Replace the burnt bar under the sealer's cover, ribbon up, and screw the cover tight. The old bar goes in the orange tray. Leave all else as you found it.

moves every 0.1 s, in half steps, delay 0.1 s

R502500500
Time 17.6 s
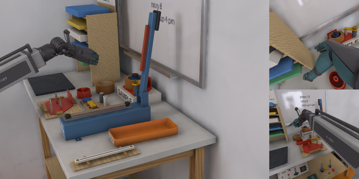C521 R430612685493546589598518499093t515490622i521603619m504605623r487605619l472601598e387595626

Rm500499500
Ri498500500m500485501r500493502l500498501
Ri496500500m500461494r500464501l501481507
Ri495500500m501442477r501442485l504457503
Rm502449466r503439464l509440482
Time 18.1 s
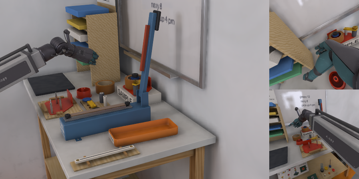C521 R430612685493546589598518499080t515490622i518603619m504566617r487570620l473581605e387595626

Rm502471471r504462462l509452467
Rr503484472
Rm501497493l503493484
hold
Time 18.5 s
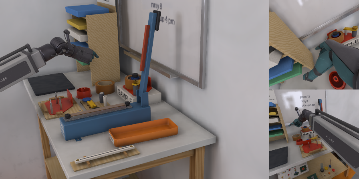C521 R430612685493546589598518499065t515490622i516603619m506537588r491532580l481533573e387595626

Rr500499498l501499498 B495500500
Rr500500498 B482500500
B466500500
B455500500
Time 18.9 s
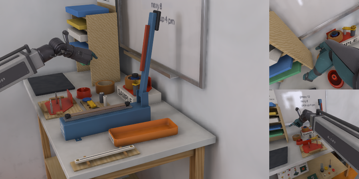C521 R423612678493546589598518499065t515490622i516603619m507537587r491532578l481532571e382595620

B452500501
B459500501
B473500500
hold
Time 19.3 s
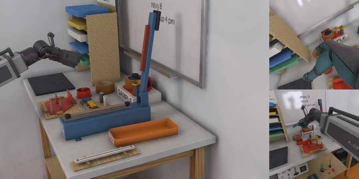C521 R413611666493545589598518499065t515490622i516603619m507536587r491532578l481532571e371595608

hold
hold
hold
hold
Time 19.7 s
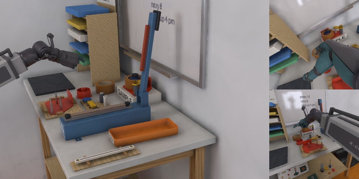C521 R413612667493546589598518499065t515490622i516603619m507536587r491532578l481532571e370595608

hold
R502502502
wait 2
R508500481494506503500t500501500
R513500460487512506500t500504500i499496501
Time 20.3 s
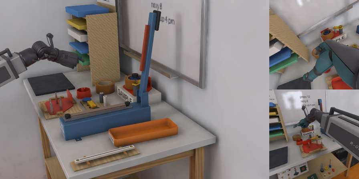C521 R414612666494547588598519497065t515490622i516603619m507536587r491532578l481532571e370595607

R519502441481516508500t500508500i499493502
R522502431477518511500t500510500i500491503
R523502425475522511500t500511500i500492502
R520502419475524513500t500511500i500492502
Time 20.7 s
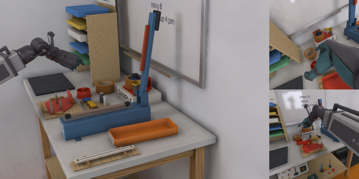C521 R418613653500558582596523483052t515499622i515595621m507536587r491532578l481532571e371589602

R520504417473524513500t500511500i500491502
R518502417473522511500t500510500i500490501
R516502417473522511500t500507500i500490501
R514504414473524513500t500505500i500490500
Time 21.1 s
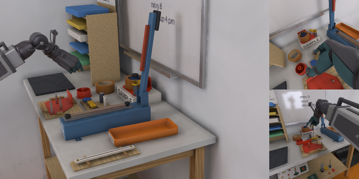C521 R422614635507572569589526463033t515512622i515584623m507536587r491532578l481532571e373583597

R512506414473524513500t500504500i500489500
R510504414473522511500t500504500i500490500
R507504412471522512500t500506500i500495500
R507506412471522514500t500507500i500496500
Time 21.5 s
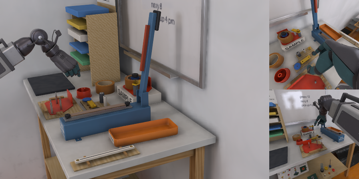C521 R424615616511584553579525444022t515517622i515571623m507536587r491532578l481532571e375579592

R505506411471524514500t500507500
R503506411473524513500t501504499i501491499l501500499
R501506407473524513500t502519493i503476494m500498496r500499496l501499497
R499506407471522514500t500502500i500502500m499500500r500500499l501500500
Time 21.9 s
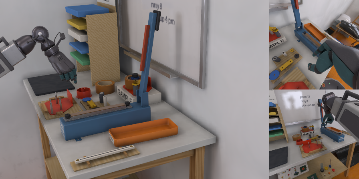C521 R424617593510594532564519425005t516528621i516560622m507536586r492531578l482532570e379577587

R496508406471522512500i499509501m500500501
R494508406471522512500r500500501
R492508406473522513500r500500501
R493510410475522513500
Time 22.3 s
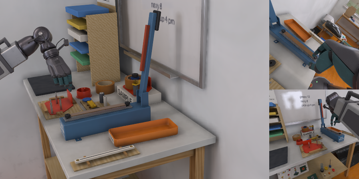C521 R423618575506599514551509415010t515527622i516568623m506536587r492532578l482532570e383578581

R493524428479518511500
R494536448483512506500
R497546472490506503500
R501546492
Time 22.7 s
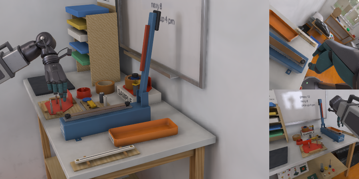C521 R421624560501600501541501409011t515526622i515569623m507536587r492532578l482532571e385585577

R502530502
R500510502498500500500
hold
R502500502
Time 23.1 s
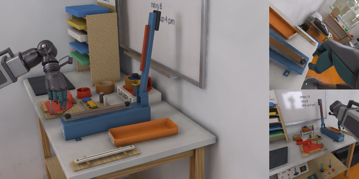C521 R421629559500600500541500409011t515526622i515569623m507536587r492532578l482532571e384588577

hold
hold
hold
R502500504
hold
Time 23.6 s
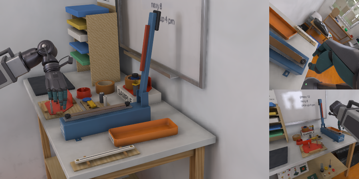C521 R421629560500600500541500409011t515526622i515569623m507536587r492532578l482532571e385588578

hold
hold
R498516502
R495534505
R495540507
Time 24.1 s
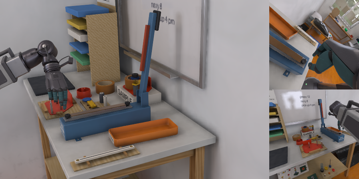C521 R421631560500600500541500409011t515526622i515569623m507536587r492532578l482532571e384591578

R499538506
R500534504
R500526502
R500516500
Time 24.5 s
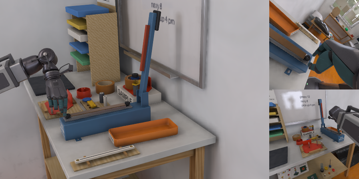C521 R420639561500600500541500409011t515526622i515569623m507536587r492532578l482532571e383597578

hold
hold
hold
R494500519
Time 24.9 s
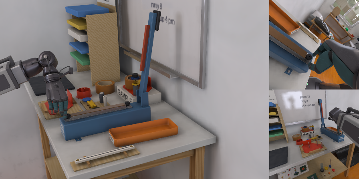C521 R420640561500600500541500409011t515526622i515569623m507536587r492532578l482532571e383598578

R492500535
R515500536
R543500525i500499500
R553500491i501493500
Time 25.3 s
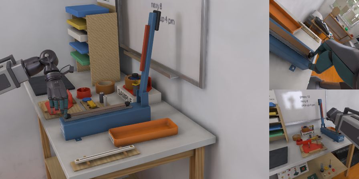C521 R424640566500600500540500408015t515526622i514577623m507536587r492532578l482532571e386597583

R537500457i502487500
R498500448i501491500
R462500468i500498500
R453502512t498507499i500502500
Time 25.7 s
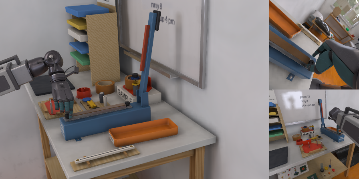C521 R423640559500600500541500409017t518519623i515566623m507536587r492532578l482532571e386597576

R468500550t497509498
R507500554t499503499
R540500531t500500499
R551502492t500499501
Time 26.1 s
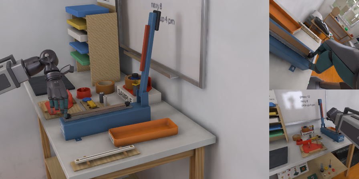C521 R423640566500600499540499408015t515527621i514578623m507536587r492532578l482532571e386597583

R537502459t500499501i502489500
R498500450i501493499
R464500468i500498500
R453502512t499506498i500501500
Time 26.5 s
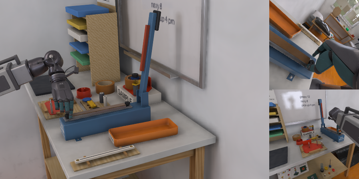C521 R423640559500600500541500409017t517519624i515566623m507536587r492532578l482532571e386597576

R466500549t497509498
R505500554t500503499i500501500
R540500531
R554500493t500499500
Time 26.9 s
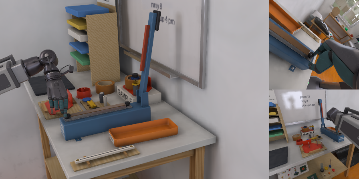C521 R422640566500600499540499408015t515527622i514578623m507536587r492532578l482532571e386597583

R539502459i502489499
R498502450i501493499
R464500468i500499500
R455500512t498506499
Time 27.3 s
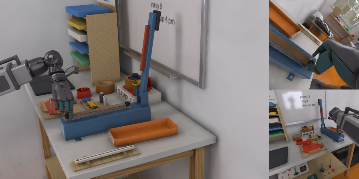C521 R423640559500600500541500409017t517519623i515567623m507536587r492532578l482532571e386597577

R466500549t497509499i500502501
R505500554t500503500i500501500
R540500531
R553502491t500499500
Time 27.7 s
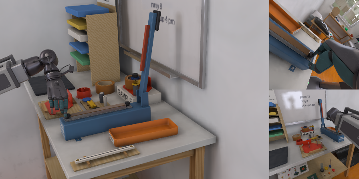C521 R424640566500600500540500408014t515527622i514576623m507536587r492532578l482532571e386597583

R537502459i502489500
R498500450i501493499
R464500466i500498500
R461502495i500501500
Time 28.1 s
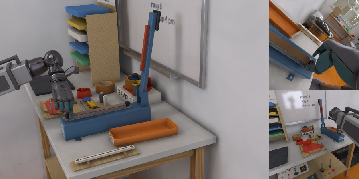C521 R424640559500600500541500409018t517519623i515567623m507536587r492532578l482532571e386597576

R476500517t497509498
R490498519t500504499i500501500
R497500508t500501500
hold
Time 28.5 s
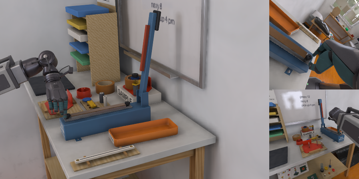C521 R420640561500600500541500409011t515527622i515569623m507536587r492532578l482532571e383597578

hold
R494500519t500499500
R492500535
R517500536
R543502523i500499500
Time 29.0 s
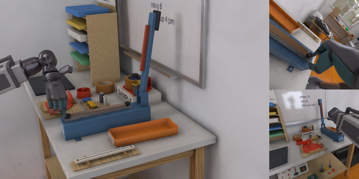C521 R420640565500600499540499408015t515526622i514575623m507536587r492532578l482532571e383597582

R553502491i501494500
R537502459i502489499
R498500450i501493499
R464500468i500499500
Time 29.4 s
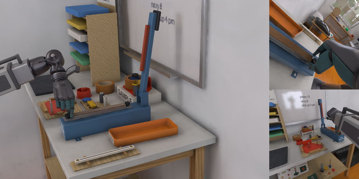C521 R427640561500600500541500409015t515522622i515568623m507536587r492532578l482532571e389597577

R453500512t499506499
R466500549t497509499
R505500554t499503500i500501500
R540500531500500502500
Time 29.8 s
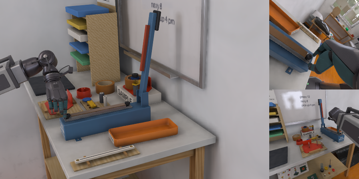C521 R420639565500600499540499408014t515527622i514574623m507536587r492532578l482532571e383597582

R554502493
R537502459i501489500
R498500450i501493499
R462500468i500498500
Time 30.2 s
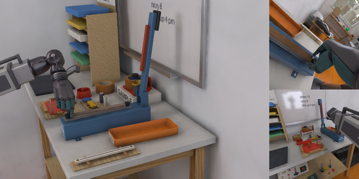C521 R427639561499600500541501409015t515523623i515569623m507536587r492532578l482532571e389597577

R453502512i500501500
R466500549t497509498
R507500554t500503499i500501500
R540500531t501500500i500501500
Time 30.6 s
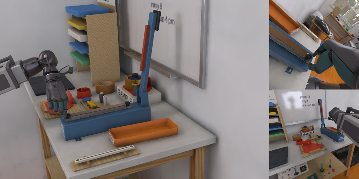C521 R419640564500600500540500409012t515527622i514571623m507536587r492532578l482532571e384597582

R551500492t500499500i501494500
R537502457i502488499
R498500450i501492499
R464500468i500499500
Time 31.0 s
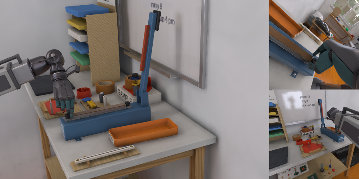C521 R427639561499600500541501409014t515523622i515568623m507536587r492532578l482532571e389596577

R455502512t498506499
R466500549t497509499
R505500554t499503500i500501500
R540500531
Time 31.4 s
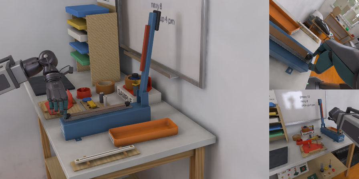C521 R419639564500600500540500409012t515527622i514572623m507536587r492532578l482532571e384597582

R551500492t500499500i501493500
R537502457i502488500
R498500450i501492499
R462500470i500499500
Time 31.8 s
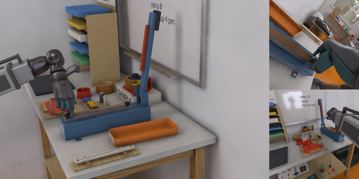C521 R426639560499600501541501409016t517521623i515567623m507536587r492532578l482532571e389596577

R453502512t498506499i500502500
R468500548t497508498
R505500554t499503499
R540500531t500501500
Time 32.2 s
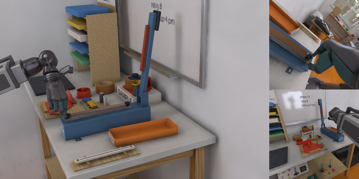C521 R419639564500600500540500409013t515527622i514572623m507536587r492532578l482532571e384597582

R551500492t500499501i501493500
R537502457i502488500
R498500450i501492499
R464500466i500499500
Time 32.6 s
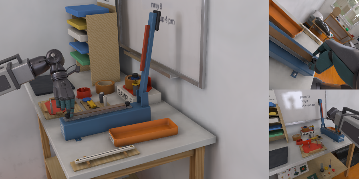C521 R426639560499600501541501409016t517521623i515567623m507536587r492532578l482532571e389596577

R461502495t498506498
R474500517t497509498i500503500
R491500521t499504499i500501500
Rt500501500
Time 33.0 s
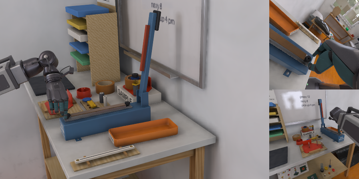C521 R420639561500600500541500409011t515527622i515569623m507536587r492532578l482532571e383597578

R500500502t500499500
hold
hold
hold
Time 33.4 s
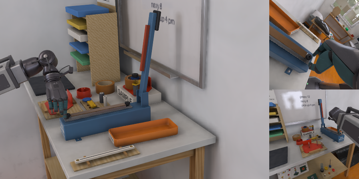C521 R420639561500600500541500409012t515526622i515569623m507536587r492532578l482532571e383597578

R494500519
R492500533
R517500536
R543502523
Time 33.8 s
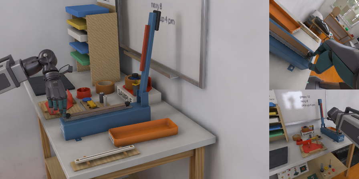C521 R421639565500600500540500408017t515526622i514579623m507536587r492532578l482532571e384597582

R551502492i501492500
R537502457i502487499
R498500450i501492499
R462500468i500499500
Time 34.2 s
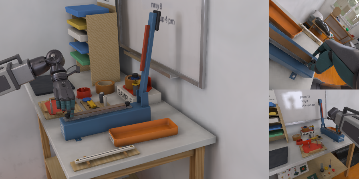C521 R426639560499600501541501409015t518521623i515566622m507536587r492532578l482532571e389596577

R453502512t497506499i500503500
R466500549t496509499
R505500554t499503500i500502500
R540500531
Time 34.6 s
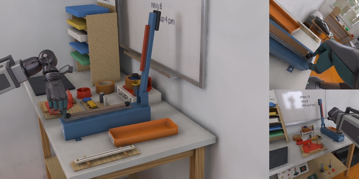C521 R421639565500600500540500408015t514527622i514578623m507536587r492532578l482532571e383597582

R553500491t500499500i501494500
R537502457i502488500
R498500450i501493500
R462500468t501500500i500499500
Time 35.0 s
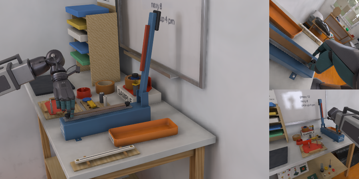C521 R425639559499600501541501409018t518519623i515567623m507536587r492532578l482532571e389596577

R453500512
R466500549t497509498
R505500554t499503499i500501500
R540502533
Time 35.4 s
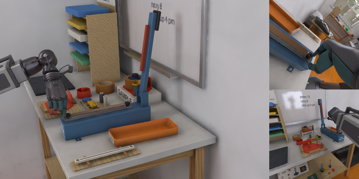C521 R421639565500600499540500408015t515527621i514577623m507536587r492532578l482532571e383597582

R554502493t500499501
R539502459i502489500
R498500448i501493499
R462500468i500498500
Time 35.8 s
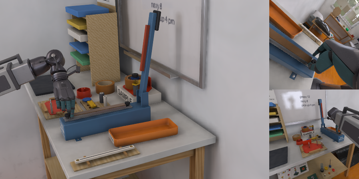C521 R426639560499600501541501409016t518521623i515567623m507536587r492532578l482532571e389596577

R453502512t497506499i500501500
R466500549t495509498
R505500554t499503499i500501500
R540500531
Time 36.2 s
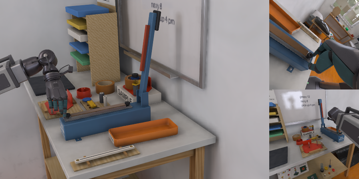C521 R420639565500600500540500408013t514527622i514575623m507536587r492532578l482532571e383597582

R551502492
R537502459i502489499
R498500450t500499500i501493499
R464498468i500499500
